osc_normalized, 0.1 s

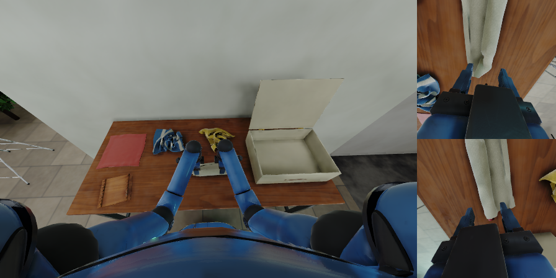R 471 -98 89, 0 0 -100, 100 0 0, 60. L 471 52 90, 0 0 -100, -100 1 0, 60. Base. Camera 104 -3 874, 60 -2 -80, -4 -100 0

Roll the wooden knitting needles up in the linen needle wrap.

[0.023, -0.004, -0.011, 0.000, 0.000, 0.000, -0.28, 0.016, -0.001, -0.011, 0.000, 0.000, 0.000, -0.27, 0.000, 0.000, 0.000]
